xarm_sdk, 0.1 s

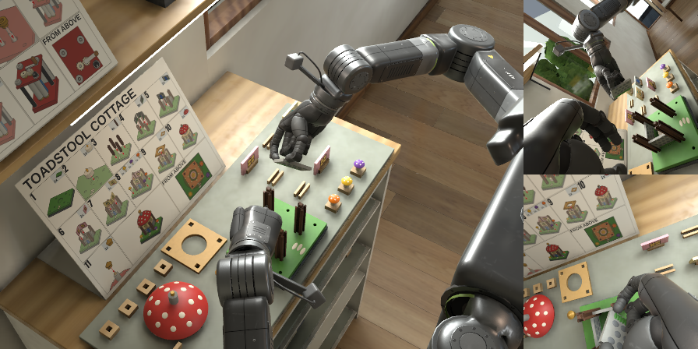R 464 -46 1062, -15 84 -53, 70 -29 -65, 23, tips 16 21 106, 17 73 108, 6 45 62, -10 42 56, -22 42 51. L 388 163 1107, 35 -22 -91, -21 93 -31, 21, tips 15 -29 124, 24 -64 125, 6 -65 126, -10 -40 66, -22 -39 60. Base. Camera 41 686 2014, 35 -55 -76, -84 -54 0
right.set_servo_cartesian([464.4, -45.7, 1062.4, -128.8, -32.9, 33.5])
right.set_gripper_position(204)
right.move_thumb(16.1, 20.8, 106.3)
right.move_index(16.9, 73.0, 107.7)
right.move_middle(6.2, 44.7, 62.4)
right.move_ring(-10.4, 42.2, 56.1)
right.move_little(-21.9, 41.9, 50.9)
left.set_servo_cartesian([387.6, 162.7, 1106.8, -161.0, 16.2, -161.4])
left.set_gripper_position(184)
left.move_thumb(14.8, -28.9, 124.2)
left.move_index(24.1, -64.3, 125.0)
left.move_middle(5.9, -65.2, 125.7)
left.move_ring(-9.7, -40.0, 66.2)
left.move_little(-21.6, -39.3, 59.8)
base.move(0.0, 0.0, 0.0)

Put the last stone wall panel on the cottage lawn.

right.set_servo_cartesian([455.3, -32.1, 1078.8, -118.8, -32.3, 23.1])
right.set_gripper_position(72)
right.move_thumb(16.7, 24.5, 105.1)
right.move_index(17.6, 68.4, 106.1)
right.move_middle(6.2, 44.7, 62.3)
right.move_ring(-10.2, 42.1, 56.2)
right.move_little(-21.3, 41.0, 51.4)
left.set_servo_cartesian([367.7, 119.8, 1137.0, -161.1, 24.0, -165.0])
left.set_gripper_position(192)
left.move_thumb(14.9, -28.7, 124.2)
left.move_index(24.1, -64.2, 125.0)
left.move_middle(5.8, -65.4, 125.8)
left.move_ring(-9.8, -40.1, 65.7)
left.move_little(-21.4, -39.3, 59.9)
base.move(0.1, 0.0, 0.0)
